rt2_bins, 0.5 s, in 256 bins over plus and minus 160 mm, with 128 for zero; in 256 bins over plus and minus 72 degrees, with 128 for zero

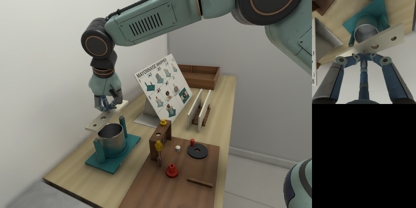R 636 245 219, 37 -14 -92, 70 70 17, 2, tips 0 -10 146, 9 5 146, -6 4 145. Base. Camera 170 538 498, 56 -68 -48, -79 -61 -6

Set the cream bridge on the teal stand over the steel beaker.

0 137 128 105 128 128 128 252 128 128 128 128 127 128 128 129 129 128 128 128
